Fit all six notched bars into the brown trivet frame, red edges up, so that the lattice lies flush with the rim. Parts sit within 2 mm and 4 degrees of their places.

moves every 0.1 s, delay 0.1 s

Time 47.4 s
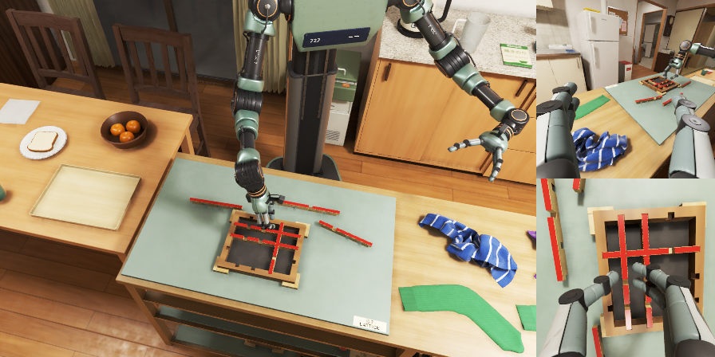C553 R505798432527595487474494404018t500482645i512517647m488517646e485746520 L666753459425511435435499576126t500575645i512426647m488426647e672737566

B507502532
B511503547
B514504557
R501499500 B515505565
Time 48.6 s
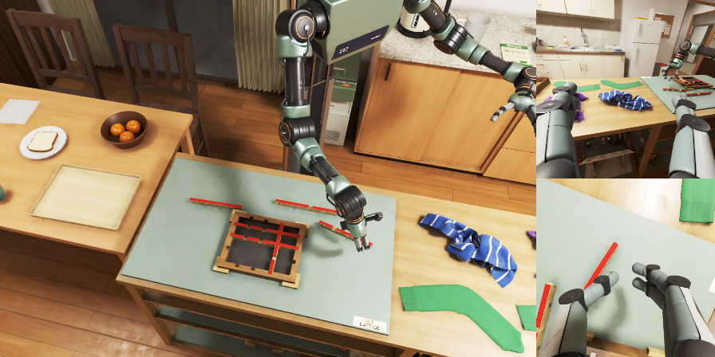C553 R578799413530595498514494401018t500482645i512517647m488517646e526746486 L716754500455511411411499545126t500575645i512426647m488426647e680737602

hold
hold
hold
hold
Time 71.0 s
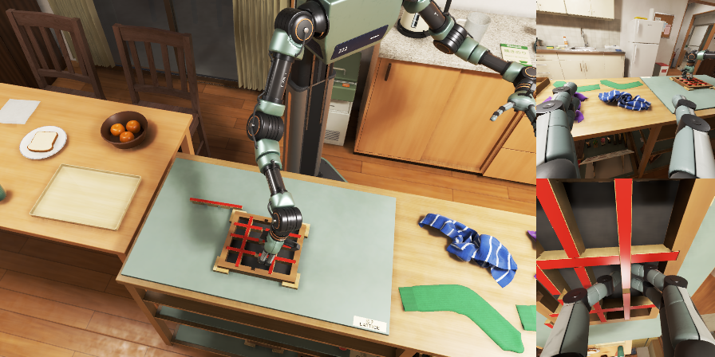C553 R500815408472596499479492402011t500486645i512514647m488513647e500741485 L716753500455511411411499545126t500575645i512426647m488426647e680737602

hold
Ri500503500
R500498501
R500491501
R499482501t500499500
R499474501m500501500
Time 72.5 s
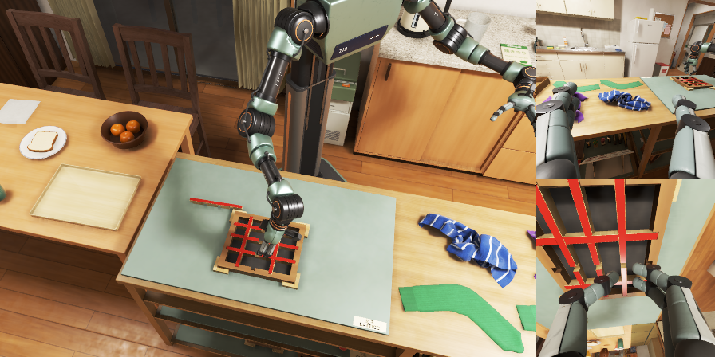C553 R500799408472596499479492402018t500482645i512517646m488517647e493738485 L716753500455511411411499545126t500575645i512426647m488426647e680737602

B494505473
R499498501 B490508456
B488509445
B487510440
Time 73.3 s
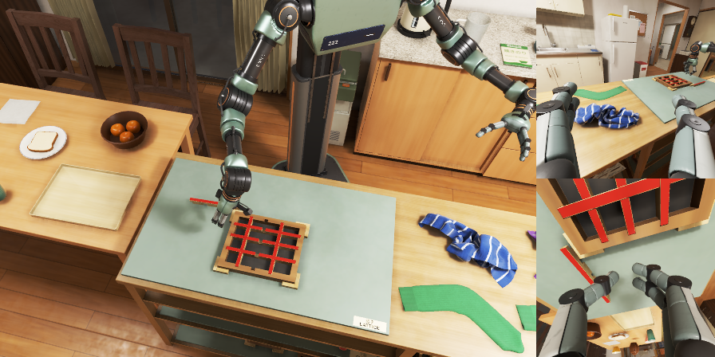C553 R462799438473596505456492410018t500482645i512517646m488517647e475738514 L694753475435511425424499565126t500575645i512426647m488426647e684737582

hold
hold
hold
hold
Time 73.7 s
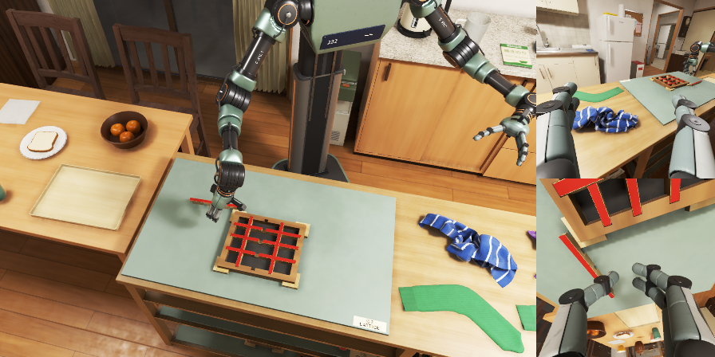C553 R459799441472596506454493411018t500482645i512517646m488517647e473738517 L692753472433511426426499567126t500575645i512426647m488426647e685737580

hold
hold
hold
hold
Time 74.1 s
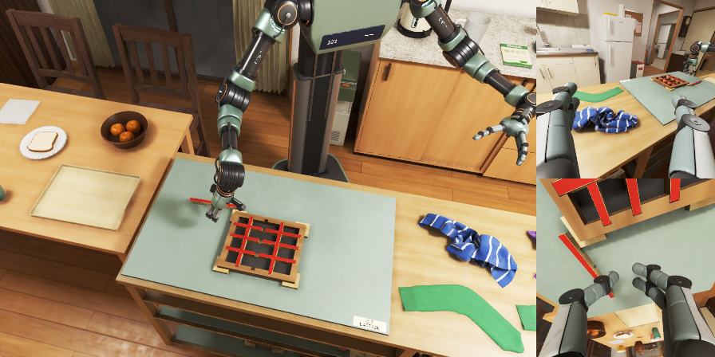C553 R459798441472596506454492411018t500482645i512517646m488517647e473738517 L692753473433511426426499567126t500575645i512426647m488426647e685737581

hold
R496500511499496499500t500496500i500504500m500504500
R492501523498491498500
R487502537500486498500
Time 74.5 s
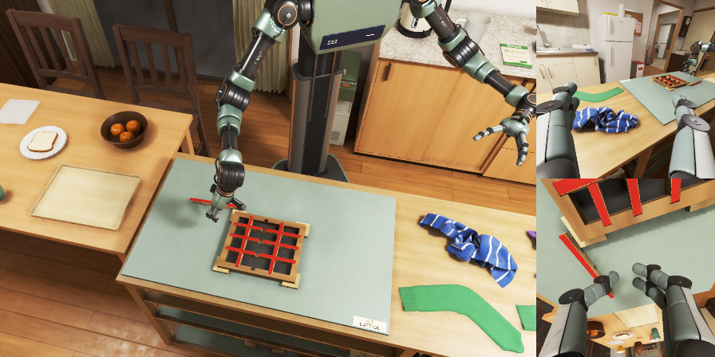C553 R459799442473596505456492410019t500481645i512518646m488518647e471738519 L692753472433511426426499567126t500575645i512426647m488426647e685737581

R485505544503484499500
R487514540505486500500
R491522529507489500500
R496522515505494500500
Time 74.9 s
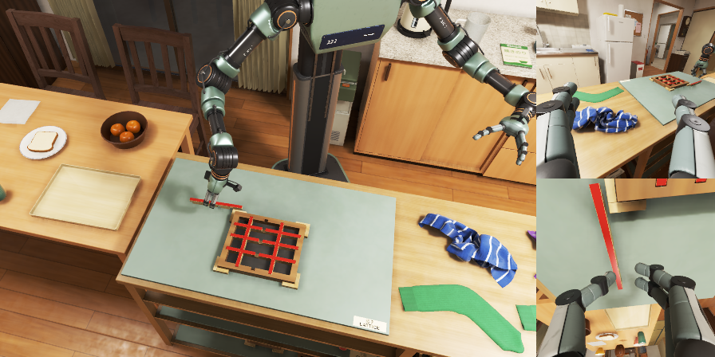C553 R453802459473596502476495403026t500478645i512521646m488521647e456731535 L691753473433511426426499567126t500575645i512426647m488426647e685737581

R499517505
R500508501
R500502502
R499499502500500500500
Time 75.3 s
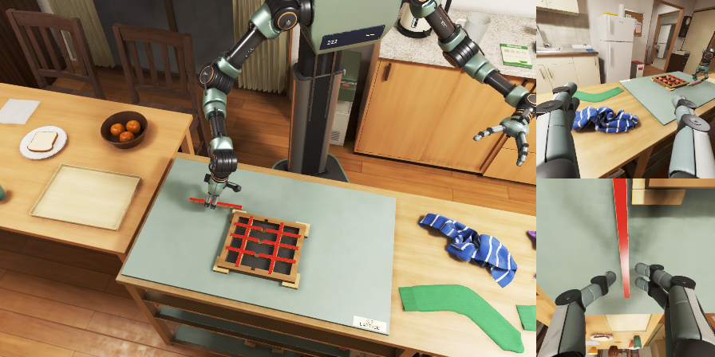C553 R452810463473596505481500402026t500478645i512521646m488521647e458734537 L692753472433511426426499567126t500575645i512426647m488426647e684737580

hold
R499498501
R495498501
R491498503
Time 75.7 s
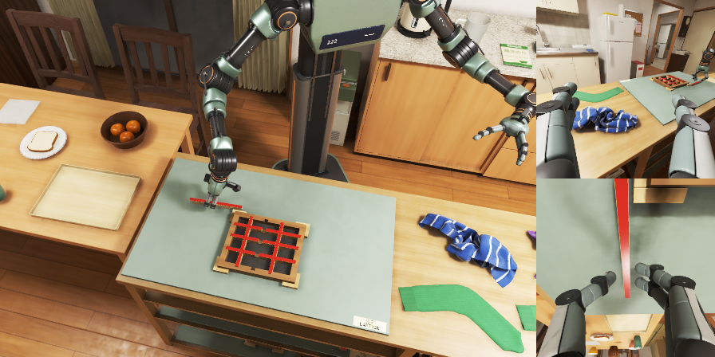C553 R452810463473596505481500402026t500478645i512521646m488521647e458734537 L691753473434511426426499567126t500575645i512426647m488426647e685737580

R493499503
hold
hold
hold
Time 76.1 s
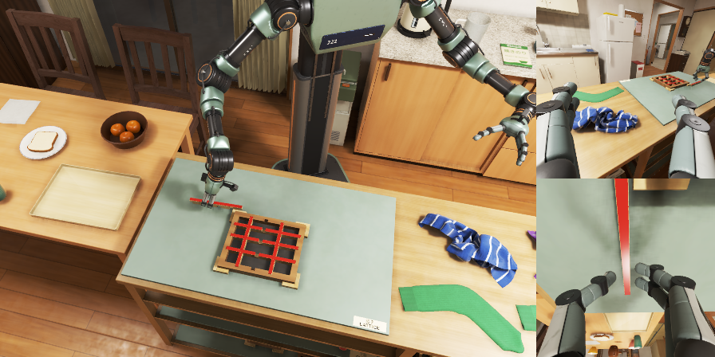C553 R449810464473596505481500402026t500478645i512521646m488521647e456732537 L691753473433511426426499567126t500575645i512426647m488426647e685737580

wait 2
R500506501
R500513501
R500514501
R500511500t500504500i500497500m500495500
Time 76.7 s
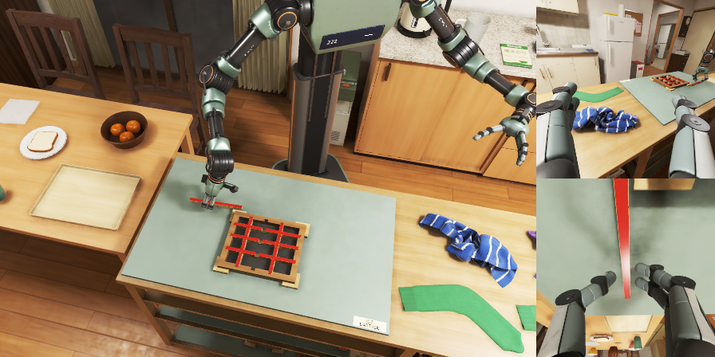C553 R449813464473596505481500402026t500478645i512521646m488521647e458734537 L691753473433511426426499567126t500575645i512426647m488426647e685737580

R500507501t500505500i500496500m500494500
R500503501t500505500
Rt500505500i500496500m500494499
Rt500505500i500496500m500494499
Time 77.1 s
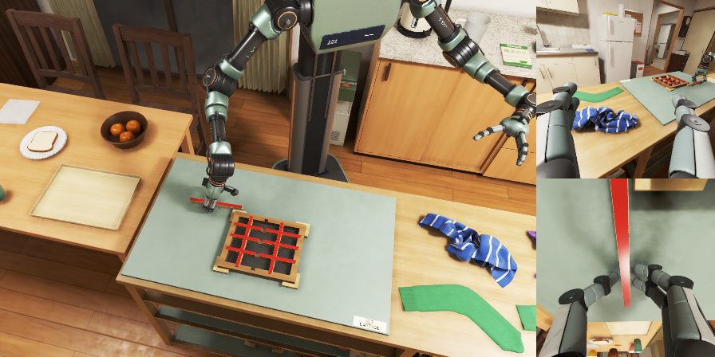C553 R450816463473596505481500402018t500482645i512519646m488516647e460737537 L692753473433511426426499567126t500575645i512426647m488426647e685737580

Rt500505500i500496500m500495500
Rt500502500i500495500m500495500
Rt500499500i500495500m500501500
Ri500494500
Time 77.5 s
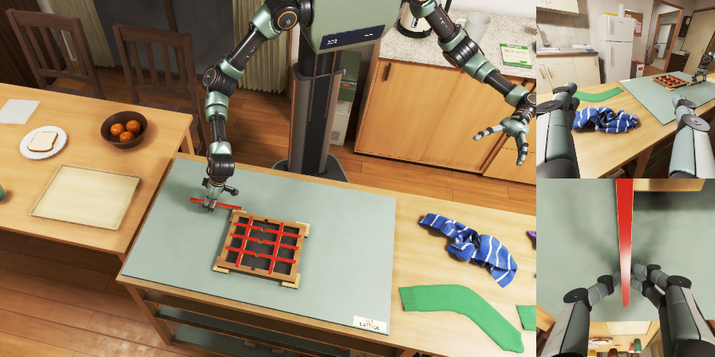C553 R450816463473596505481499402012t500486646i512517647m488512647e460737537 L692753473433511426426499567126t500575645i512426647m488426647e685737580

Ri500494499
Ri500493499
R499499503i500493499
R500490503i500493500
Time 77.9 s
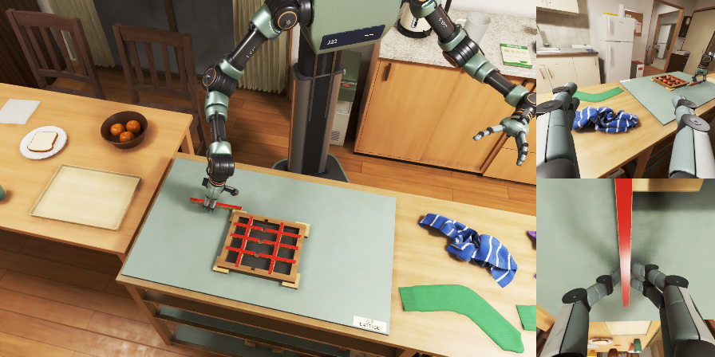C553 R450816463473596504481499402012t500485646i512515647m488513647e460736537 L692753473433511426426499567126t500575645i512426647m488426647e685737580

R500478502t500502500i500499500m500499500
R501467500500499500500t500513495i500493497m500491497
R504462496500496500500t500524488i500485492m500482492
R516470485500485499500t500529483i500478488m500477489
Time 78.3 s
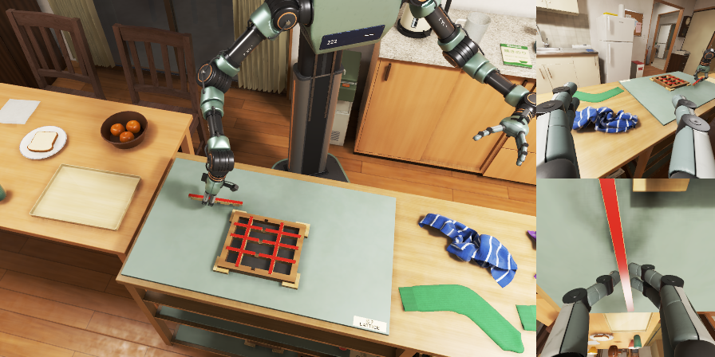C553 R450807463473596505482500402009t500486646i512511647m488513647e455731537 L691753473433511426426499567126t500575645i512426647m488426647e685737580

R528480473499472499500
R535491466499466500500i500477488m500477489
R537497464498464500500
R537500464498464499500
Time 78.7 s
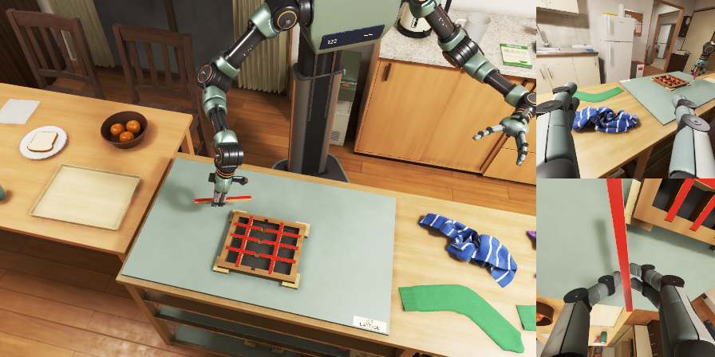C553 R460798453473596494517499401006t500488645i512510646m488512646e458734533 L691753473434511426426499567126t500575645i512426647m488426647e685737580

R536500464498463499500
R536501465499463499500
R536501464499462499500
R535500464499463498500
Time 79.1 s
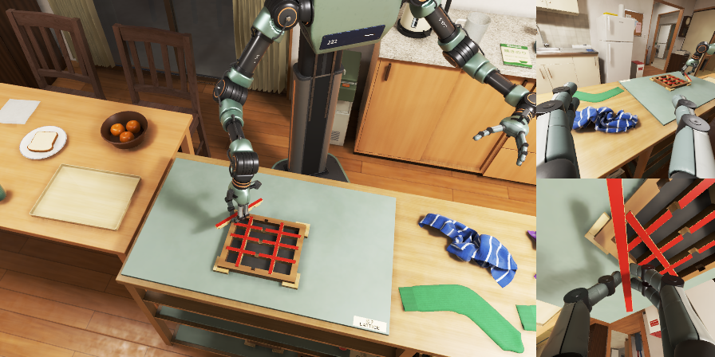C553 R476799436482596480566496425006t500488645i512510646m488512646e472742526 L691753473434511426426499567126t500575645i512426647m488426647e685737580

R535501464499464498500
R530509469499469499500
R524517476499475499500
R514519487499485499500
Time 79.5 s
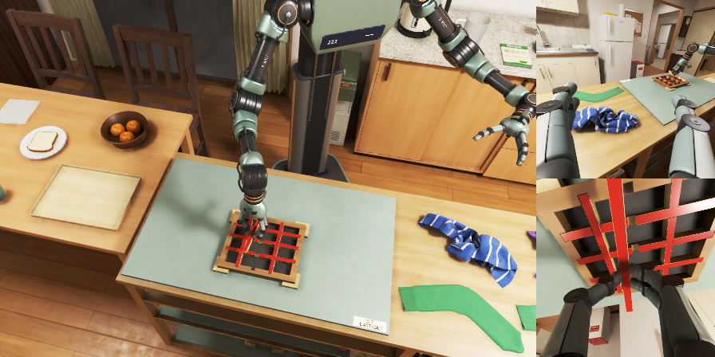C553 R491801420497596474594494468006t500488645i512510646m488512646e485743515 L692753473434511426426499567126t500575645i512426647m488426647e685737581

R504516497
R499508501
R499502502
hold
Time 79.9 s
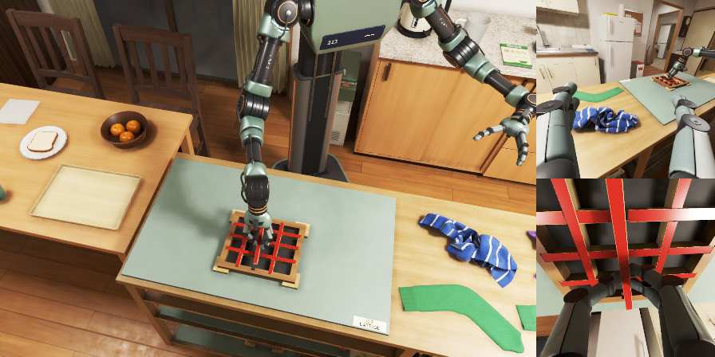C553 R495808416502596473598493481006t500488645i512510646m488512646e490743512 L692753473433511426426499567126t500575645i512426647m488426647e685737581

hold
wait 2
R499499501
R499500500
R499500500
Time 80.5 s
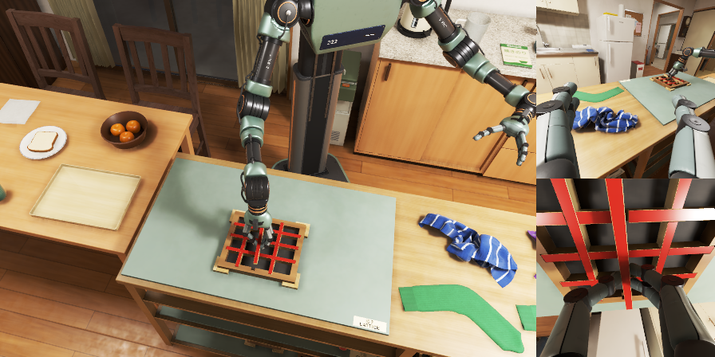C553 R495808416502596473598493480006t500488645i512510646m488512646e490743512 L692753473433511426426499567126t500575645i512426647m488426647e685737581

hold
hold
R499500498500502499500
R498501496501505498500
R498501496501505498500
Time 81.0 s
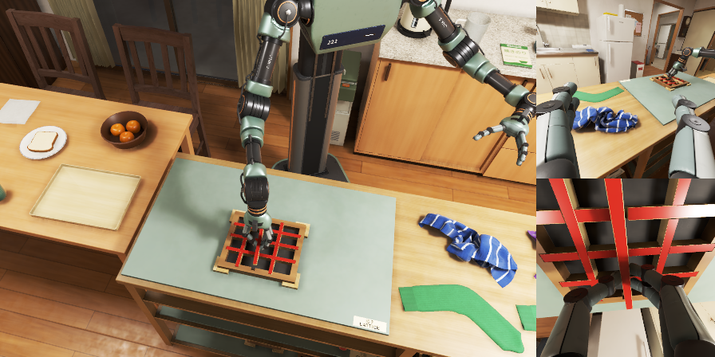C553 R495808416502596473597492478006t500488645i512510646m488512646e490743511 L692753473433511426426499567126t500575645i512426647m488426647e685737581

R499501497501504499500
R500502499
R500502500
R499503501t500527485m500476488
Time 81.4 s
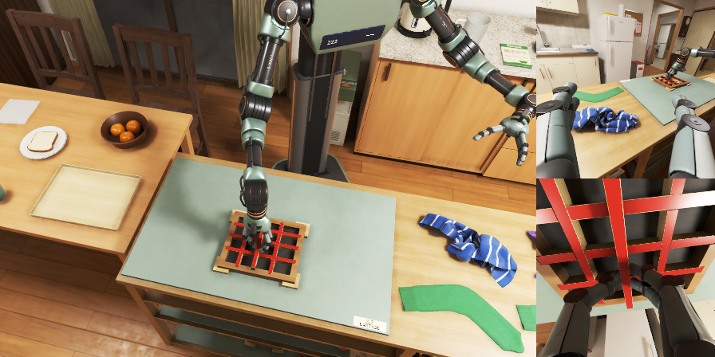C553 R495809414502597475596491474006t500488645i512510646m488512646e492741508 L692753473433511426426499567126t500575645i512426647m488426647e685737581

R499503501
R500502501
hold
hold
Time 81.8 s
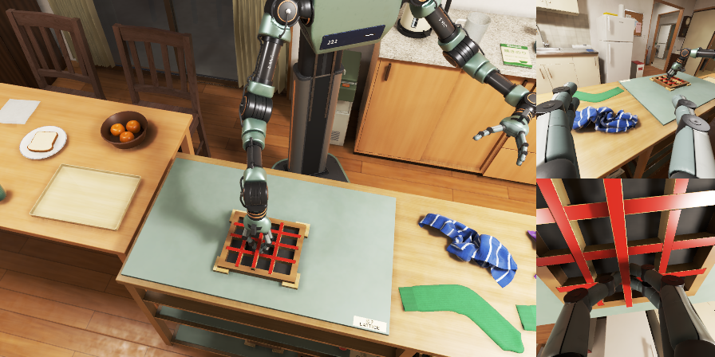C553 R495810414502597475596491474006t500488645i512510646m488512647e492741508 L692753473433511426426499567126t500575645i512426647m488426647e685737581

hold
R499497501
R499494501
R499495501
hold
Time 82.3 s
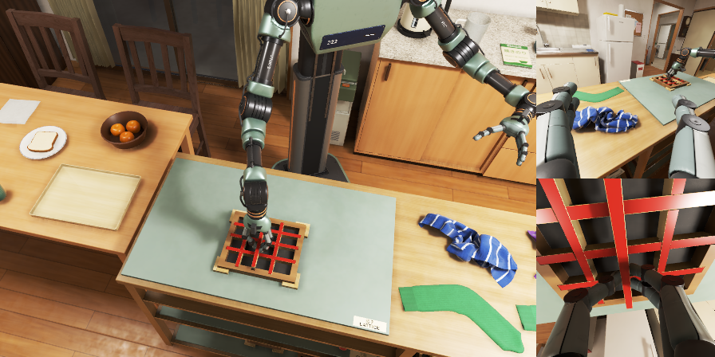C553 R495809414502597475596491474006t500488645i512510646m488512647e492741508 L692753473433511426426499567126t500575645i512426647m488426647e685737581

hold
R500498501
R500498501499501499500
hold
R499498500
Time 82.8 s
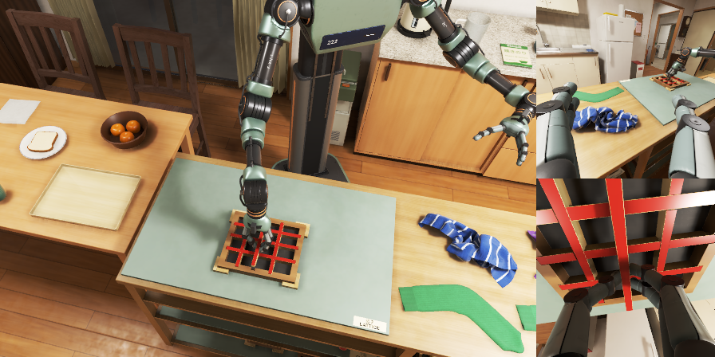C553 R495809414503597475596490473006t500488645i512510646m488511646e492741508 L692753473433511426426499567126t500575645i512426647m488426647e685737581

R499499500
R500501501
R500503501
R500503501
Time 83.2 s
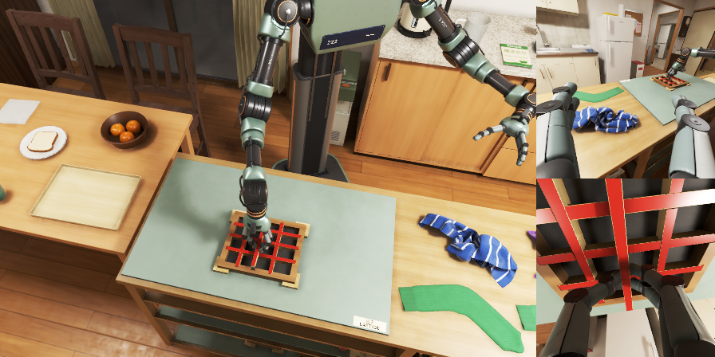C553 R495809414503597474596490473006t500488645i512510646m488511646e492741508 L692753473433511426426499567126t500575645i512426647m488426647e685737581

R500502501
hold
hold
hold
R499500501501500500500
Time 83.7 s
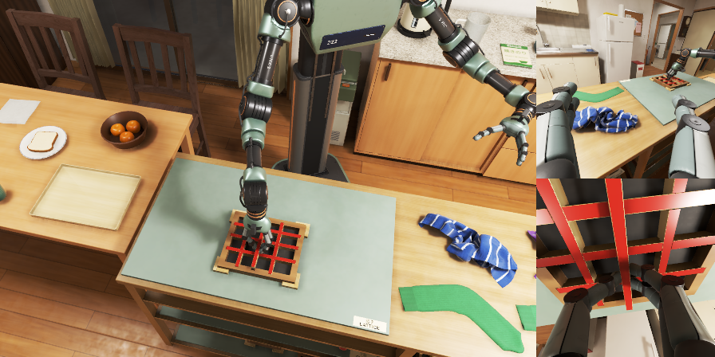C553 R495810414503597474596490473006t500488645i512510646m488511646e492741508 L692753473433511426426499567126t500575645i512426647m488426647e685737581

R499501501502500500500
R500501501502500499500
Rt500526485m500476487
R500500501
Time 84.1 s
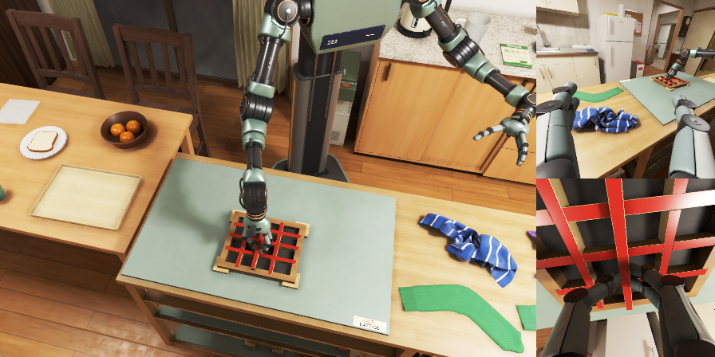C553 R495811414503597477596490473006t500488645i512510646m488511646e493740507 L692753473433511426426499567126t500575645i512426647m488426647e685737581

R499502501
R499504501
R499505501
R499505501
